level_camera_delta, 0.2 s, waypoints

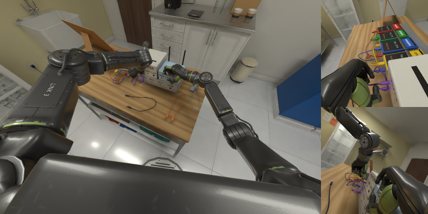R 34 445 503, -68 69 27, -55 -71 43, 18, tips 17 24 106, 17 70 108, 6 44 74, -10 40 66, -22 39 60. L -145 490 585, 17 91 37, 98 -10 -19, 9, tips 18 -30 106, 18 -64 108, 6 -43 74, -10 -40 67, -21 -39 59. Base. Head 7 57. Camera 602, 0 84 54, 100 0 0

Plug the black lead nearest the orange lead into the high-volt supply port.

R500500500500499499501t500500500i500500500m500500500r500500500l501500499 L486486469499500501500t500500500i501500501m500500499r500500499l501500500 B500500499
